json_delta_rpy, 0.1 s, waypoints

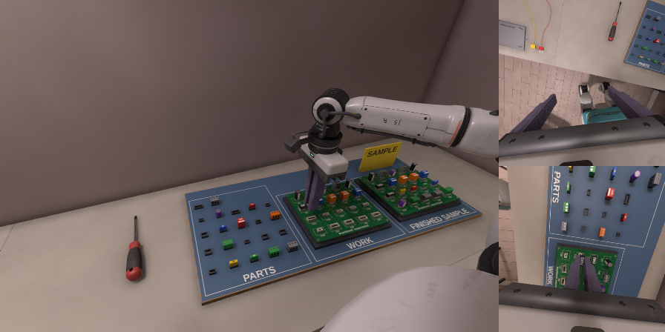R 367 -488 94, 1 0 -100, 91 -41 1, 10. L 350 130 396, 0 0 -100, 0 -100 0, 128. Base. Head -42 34. Camera 135 -60 526, 61 -56 -57, -68 -74 0

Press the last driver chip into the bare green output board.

{"right": {"position": {"x": -7.6, "y": -5.5, "z": -1.4}, "rotation": {"roll": -0.5, "pitch": 0.3, "yaw": -0.3}, "grip": 0.00}, "left": {"position": {"x": -0.1, "y": 0.4, "z": 0.6}}, "base": {"forward": 0.0, "left": -0.1, "turn_left": 0.0}, "head": {"pan": 0.1, "tilt": 0.0}}
